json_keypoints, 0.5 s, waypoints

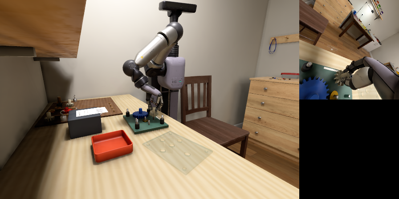R 392 -266 849, 0 0 -100, 46 89 0, 9, tips 13 28 104, 20 49 105, 6 50 105, -8 36 47. Base. Camera 945 -478 1043, -92 32 -25, 33 95 0
{"arm": {"points": [392.0, -265.8, 968.8, 385.2, -279.1, 848.9, 398.4, -253.4, 848.7], "thumb": [12.6, 28.1, 104.1], "index": [19.9, 49.2, 104.9], "middle": [5.5, 49.9, 105.3], "ring": [-8.3, 35.7, 47.1]}, "base": [0.0, 0.0, 0.000]}

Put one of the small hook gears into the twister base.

{"arm": {"points": [392.4, -268.1, 950.0, 387.7, -277.4, 830.1, 396.8, -259.7, 830.0], "thumb": [13.5, 38.7, 100.7], "index": [19.0, 44.5, 103.2], "middle": [5.2, 43.9, 102.8], "ring": [-8.2, 35.8, 47.1]}}
